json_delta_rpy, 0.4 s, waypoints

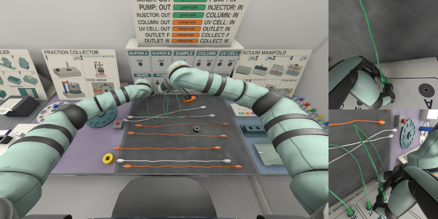R 551 -18 1017, 71 -29 -64, 0 91 -41, 3, tips 14 27 91, 15 49 91, 6 38 52. L 676 96 922, 94 24 -24, 5 59 80, 3, tips 17 -28 91, 15 -48 92, 6 -38 53. Base. Head 0 46. Camera 125 0 1391, 62 0 -78, 0 -100 0

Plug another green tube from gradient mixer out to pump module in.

{"right": {"position": {"x": 0.4, "y": -0.4, "z": 0.2}, "rotation": {"roll": -0.3, "pitch": -0.3, "yaw": 0.4}, "grip": 0.00, "thumb": {"thumb_x": 1.3, "thumb_y": 7.5, "thumb_z": -4.0}, "index": {"index_x": 1.0, "index_y": -6.7, "index_z": -3.0}, "middle": {"middle_x": 0.0, "middle_y": 0.0, "middle_z": -0.1}}, "left": {"position": {"x": 0.2, "y": 0.1, "z": 0.3}, "grip": 0.15, "thumb": {"thumb_x": -0.9, "thumb_y": 6.7, "thumb_z": 0.0}, "index": {"index_x": -1.0, "index_y": -8.0, "index_z": 0.0}, "middle": {"middle_x": 0.0, "middle_y": 1.0, "middle_z": 3.0}}, "base": {"forward": 0.3, "left": 0.0, "turn_left": 0.0}}
